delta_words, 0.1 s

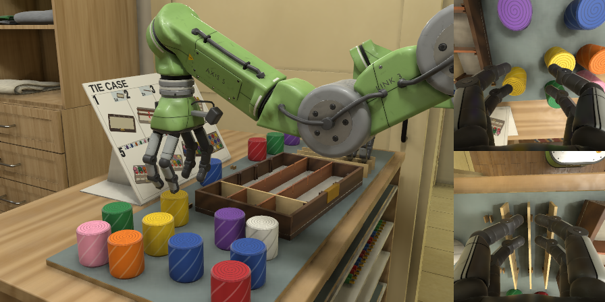R 350 327 1117, 0 100 0, -51 0 -86, 15, tips 18 -15 146, 18 15 146, -18 16 146, -18 -16 146. L -84 261 745, 0 100 0, -60 0 -80, 52, tips 18 34 147, 18 -34 147, -18 -34 147, -18 34 147. Base. Camera 386, 0 27 96, 100 0 0

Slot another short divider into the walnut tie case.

R down 8 tipaway 0 open 1t500500500i500500500m500500500r500500500 L right 0 close 1t500499501i500500500m500500500r500500500 B500500500
